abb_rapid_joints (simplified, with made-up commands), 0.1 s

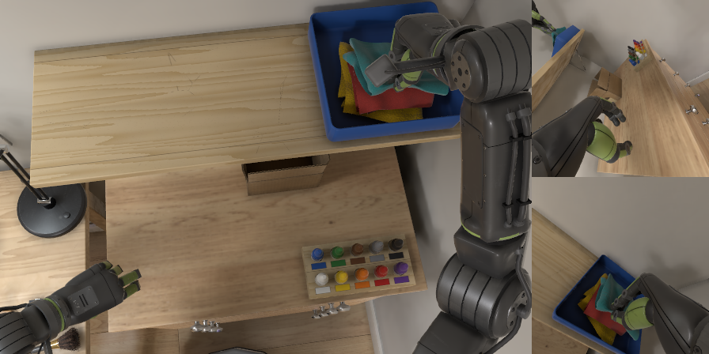R joints 106 43 -50 58 60 -102 10, 578 -408 474, 0 0 -100, 100 -9 0, 0, tips 15 35 126, 24 47 125, 8 49 126, -10 43 56, -22 42 51. L joints 70 58 -77 126 73 -46 -12, 420 96 157, 29 -8 -95, -22 96 -15, 35, tips 15 -22 125, 24 -72 125, 6 -72 125, -10 -40 66, -21 -39 59. Torso joints 469. Base. Camera 284 -144 1044, 31 -8 -95, -22 -98 1
T_ROB_R: MoveAbsJ [105.8,43.2,-49.9,57.8,59.7,-102.1,9.5], v10, fine, tool0;
T_ROB_R: g_MoveTo 0.0;
T_ROB_R: Set_thumb [15.2,34.5,125.8];
T_ROB_R: Set_index [23.5,47.1,124.6];
T_ROB_R: Set_middle [8.3,48.8,126.3];
T_ROB_R: Set_ring [-10.1,42.8,55.9];
T_ROB_R: Set_little [-21.9,41.7,50.9];
T_ROB_L: MoveAbsJ [70.4,57.7,-76.7,125.9,72.8,-45.8,-11.8], v10, fine, tool0;
T_ROB_L: g_MoveTo 35.4;
T_ROB_L: Set_thumb [15.0,-21.7,124.6];
T_ROB_L: Set_index [23.5,-72.0,125.4];
T_ROB_L: Set_middle [6.5,-72.1,125.3];
T_ROB_L: Set_ring [-9.8,-39.8,65.9];
T_ROB_L: Set_little [-21.1,-39.2,59.2];
Set_torso [469.3];
Set_base [0.0,0.0,0.0];

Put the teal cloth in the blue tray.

T_ROB_R: MoveAbsJ [103.6,44.6,-49.3,60.5,60.7,-102.4,10.3], v150, fine, tool0;
T_ROB_R: Set_thumb [16.5,54.9,119.0];
T_ROB_R: Set_index [21.4,40.8,122.6];
T_ROB_R: Set_middle [5.9,40.7,122.1];
T_ROB_R: Set_ring [-10.6,42.3,56.4];
T_ROB_R: Set_little [-21.2,40.8,51.6];
T_ROB_L: g_MoveTo 35.3;
T_ROB_L: Set_thumb [15.0,-22.5,123.9];
T_ROB_L: Set_index [23.6,-71.2,126.0];
T_ROB_L: Set_ring [-9.9,-40.2,65.8];
T_ROB_L: Set_little [-20.9,-39.1,59.2];
Set_base [0.1,0.0,0.0];
